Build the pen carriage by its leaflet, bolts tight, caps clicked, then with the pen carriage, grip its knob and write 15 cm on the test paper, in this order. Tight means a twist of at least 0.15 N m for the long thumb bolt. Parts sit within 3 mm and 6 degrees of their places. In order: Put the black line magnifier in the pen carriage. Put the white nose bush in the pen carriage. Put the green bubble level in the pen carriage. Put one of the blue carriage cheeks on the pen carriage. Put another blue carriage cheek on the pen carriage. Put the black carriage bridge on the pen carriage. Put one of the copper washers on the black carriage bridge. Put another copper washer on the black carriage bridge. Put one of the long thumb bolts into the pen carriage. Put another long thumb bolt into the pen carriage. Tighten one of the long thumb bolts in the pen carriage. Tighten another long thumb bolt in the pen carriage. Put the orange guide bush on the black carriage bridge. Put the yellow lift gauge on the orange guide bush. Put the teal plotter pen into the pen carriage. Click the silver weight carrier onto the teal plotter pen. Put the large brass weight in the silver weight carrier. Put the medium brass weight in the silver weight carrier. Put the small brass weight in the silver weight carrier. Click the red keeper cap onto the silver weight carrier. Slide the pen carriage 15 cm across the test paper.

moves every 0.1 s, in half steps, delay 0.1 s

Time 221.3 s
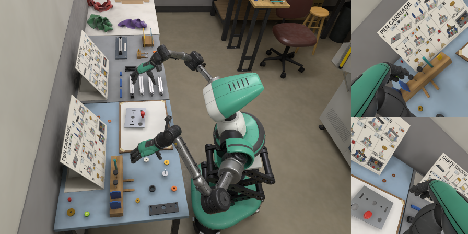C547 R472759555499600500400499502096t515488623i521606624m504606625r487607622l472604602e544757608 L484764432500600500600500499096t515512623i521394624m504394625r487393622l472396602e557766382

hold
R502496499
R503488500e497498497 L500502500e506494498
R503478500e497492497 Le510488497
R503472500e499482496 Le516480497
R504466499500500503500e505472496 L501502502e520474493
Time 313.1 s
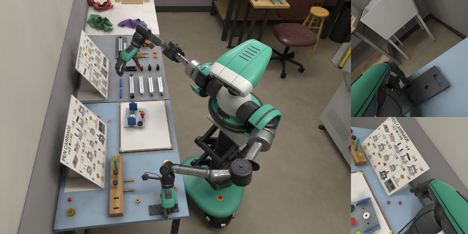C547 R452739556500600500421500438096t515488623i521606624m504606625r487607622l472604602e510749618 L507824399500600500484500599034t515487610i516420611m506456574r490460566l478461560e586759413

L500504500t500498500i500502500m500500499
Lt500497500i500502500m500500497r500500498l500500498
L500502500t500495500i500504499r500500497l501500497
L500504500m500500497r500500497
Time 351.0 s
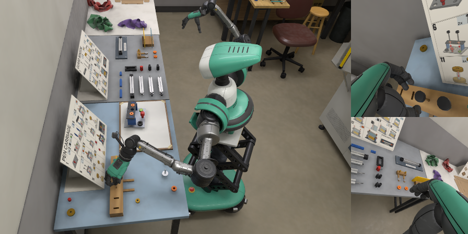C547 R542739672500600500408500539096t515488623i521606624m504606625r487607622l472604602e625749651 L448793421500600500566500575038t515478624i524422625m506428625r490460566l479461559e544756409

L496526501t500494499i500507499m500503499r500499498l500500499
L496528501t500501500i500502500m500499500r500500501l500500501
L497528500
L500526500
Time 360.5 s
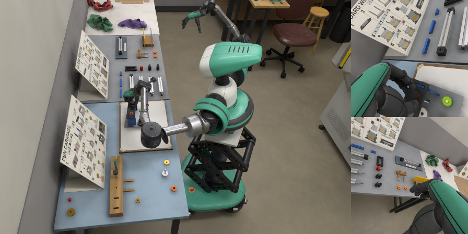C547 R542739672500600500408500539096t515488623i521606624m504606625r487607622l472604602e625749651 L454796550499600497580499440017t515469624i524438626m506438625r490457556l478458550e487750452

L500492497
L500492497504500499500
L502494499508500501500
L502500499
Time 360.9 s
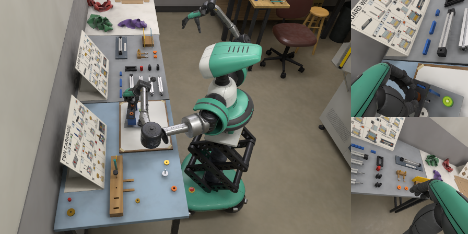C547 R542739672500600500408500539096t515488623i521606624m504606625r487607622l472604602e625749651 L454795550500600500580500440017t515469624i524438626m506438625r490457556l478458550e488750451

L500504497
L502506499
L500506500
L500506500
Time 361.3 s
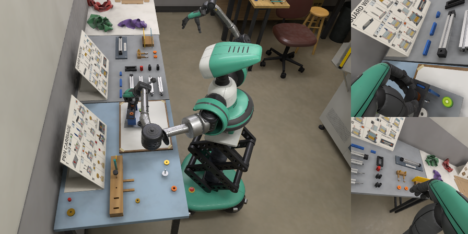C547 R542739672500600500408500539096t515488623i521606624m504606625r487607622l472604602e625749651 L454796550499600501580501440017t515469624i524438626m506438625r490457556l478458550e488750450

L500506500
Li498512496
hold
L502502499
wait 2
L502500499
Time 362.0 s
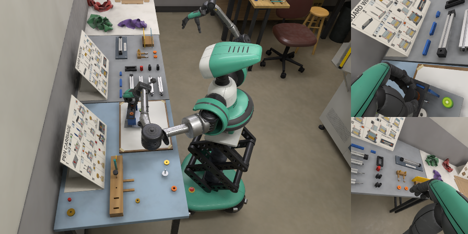C547 R542739672500600500408500539096t515488623i521606624m504606625r487607622l472604602e625749651 L454797550499600501580501440017t515469624i524437626m506437625r490457556l478458550e488750450

Lt501489497i498509497m501506498
Lt500496499i499503499m500502499
Lt500501500i500499500m500499500
Lt500501500i500499500
L502500499t500502500i500499500m500498500
Lt500503500i500498500m500498500
Lt500505500i500494500m500495500r500501501l500501501
Li499494499m500495500r500501502l501503503
Li499497499m501496500r500502506l500501504
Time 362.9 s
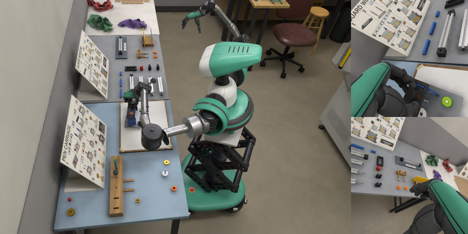C547 R542739672500600500408500539096t515488623i521606624m504606625r487607622l472604602e625749651 L454797550499600501580501440027t515474624i525431626m505432625r490458556l478459551e488751450

Lm501499500r500501504l501502504
L500496500i500501500r500501507l501501505
L500482500
L499468496t501501500r500501503l500500503
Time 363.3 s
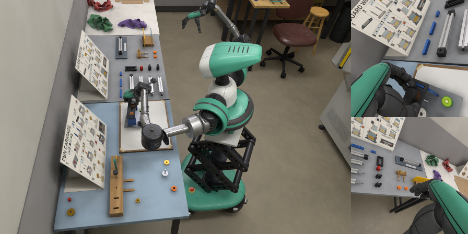C547 R542739672500600500408500539096t515488623i521606624m504606625r487607622l472604602e625749651 L454797550499600501580501440031t514475624i524430625m506430625r490459562l479461556e488750450

L498466476501494502500r500500502
L497474450500486500500i500499500r500500501l500500501
L493478424500474500500t500501500e530490443
L492480407500468500500m500499500e538490439
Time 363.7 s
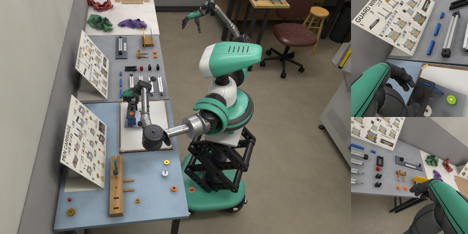C547 R542739672500600500408500539096t515488623i521606624m504606625r487607622l472604602e625749651 L454791545499600501583502444031t515476624i524430625m506430625r490460566l478461559e490749446

L492482394499464498500
L491482387499464498500t500501500i500499500
L490482383499462498500m500499500
L491482382499462498500t500501500
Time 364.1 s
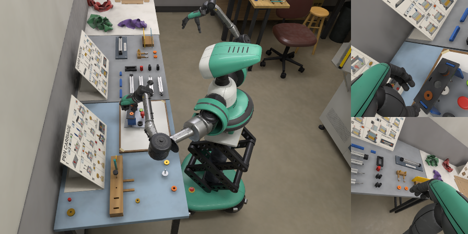C547 R542739672500600500408500539096t515488623i521606624m504606625r487607622l472604602e624749651 L453787525499600501593502464033t515477624i524429625m507429625r490460566l479461559e499748433

L491484382499464498500
L490488383499464498500t500501500m500499500
L490492383499464498500
L490494383499464498500
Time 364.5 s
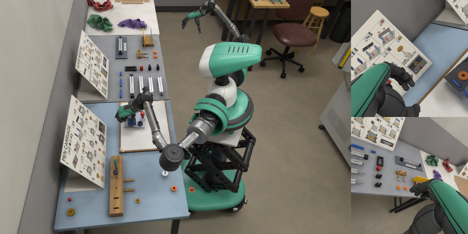C547 R542739672500600500408500539096t515488623i521606624m504606625r487607622l472604602e624749651 L451784501499600501599501489034t515478624i524428625m507428625r490460566l479461559e512750421

L490496383497464500500
L491498382497464500500i500499500
L490502383499464498500
L490506380500462500500e556514476
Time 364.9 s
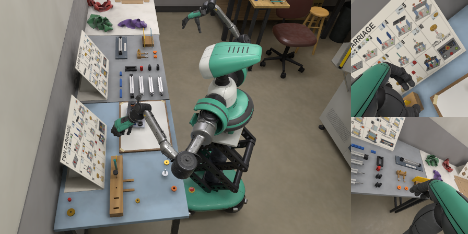C547 R542739672500600500408500539096t515488623i521606624m504606625r487607622l472604602e624749651 L450784478499600500599501514035t515478624i524428625m507428625r490460566l479461559e525752414

L489506381500462500500e548518483
L490508383498464501500t500501500
L491510390497464500500
L493512399499464498500
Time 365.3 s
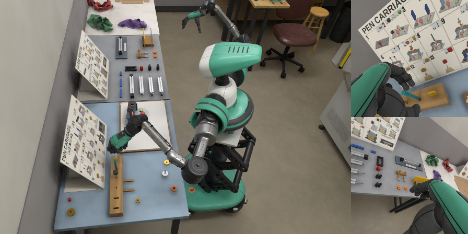C547 R542739672500600500408500539096t515488623i521606624m504606625r487607622l472604602e625749651 L448785451499600501591500542036t515478624i524427625m507428625r490460566l479461559e538754410

L493516417499468498500
L494524434499474498500
L496532459498482501500
L499532480498488501500
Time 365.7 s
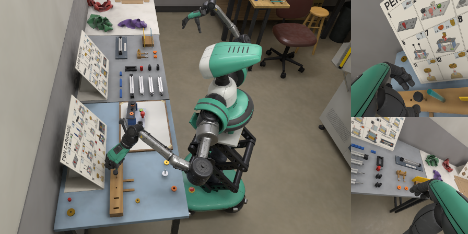C547 R542739672500600500408500539096t515488623i521606624m504606625r487607622l472604602e625749651 L447789436500600501581499558036t515479624i524427625m507428625r490460566l479461559e541754409

L500522494
L500506500500498500500
hold
hold
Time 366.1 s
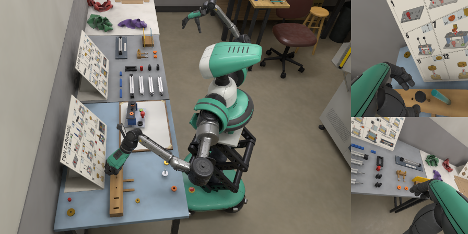C547 R542739672500600500408500539096t515488623i521606624m504606625r487607622l472604602e625749651 L446793434500600500578500563036t515479624i524427625m507428625r490460566l479461559e541754409

hold
L498510501
L495522504
L495530504
L497530503
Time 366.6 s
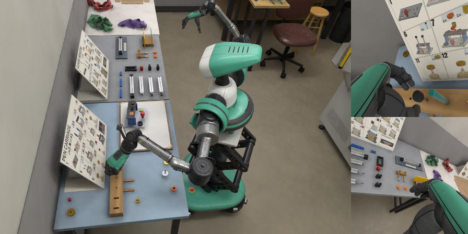C547 R542739672500600500408500539096t515488623i521606624m504606625r487607622l472604602e625749651 L446797434500600500578500563036t515479624i524427625m507428625r490460566l479461559e541754409

L500526500
L500522500
L500514500
hold
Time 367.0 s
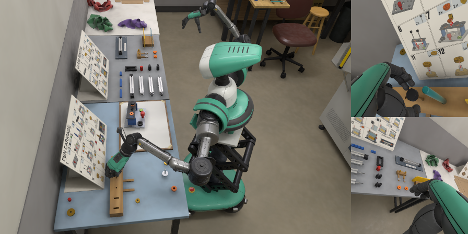C547 R542739672500600500408500539096t515488623i521606624m504606625r487607622l472604602e625749651 L446801434500600500578500563036t515479624i524427625m507428625r490460566l479461559e541754409

hold
Lt500498500i500502500m500503500
Lt500493500i500508500m500508500
Lt500489500i500511500m500512500
Lt500490500i500512500m500511500
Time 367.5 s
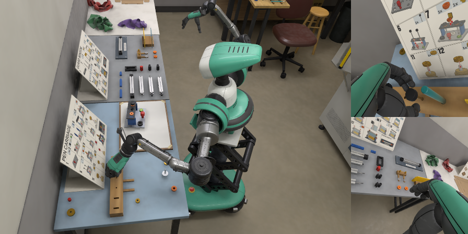C547 R542739672500600500408500539096t515488623i521606624m504606625r487607622l472604602e625749651 L446801434500600500578500563023t515473624i524434625m507435625r490460566l479461559e541754409

Lt500492500i500505500m500505500
Lt500498500i499501500m500502499
Lt501491497i499503498m499504497r500500498l500499499
Lt502485495i498507497m499508496r500500497l501500497
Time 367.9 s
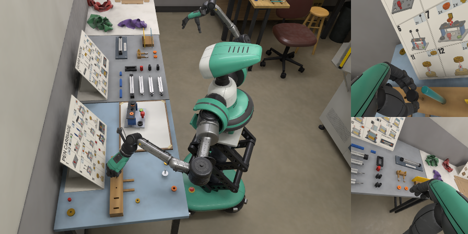C547 R542739672500600500408500539096t515488623i521606624m504606625r487607622l472604602e625749651 L446801434500600500578500563019t515472625i524437626m507438626r490460566l479461559e541754409

Lt502483494i499508497l501499497
Lt502483495i499509498m500509497r500500497
Lt501484495r500500497l501500498
Li498509497l500500498
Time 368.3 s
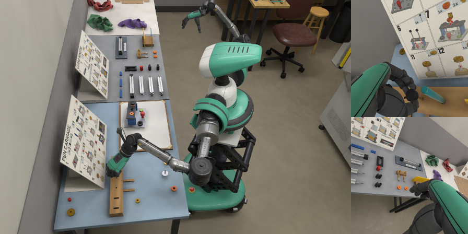C547 R542739672500600500408500539096t515488623i521606624m504606625r487607622l472604602e625749651 L446801434500600500578500563017t515470624i524438625m506438625r490460562l479460556e541754409

Lr500500497l500500498
hold
L500490500r500499497l500499498
L500476500
L500462500
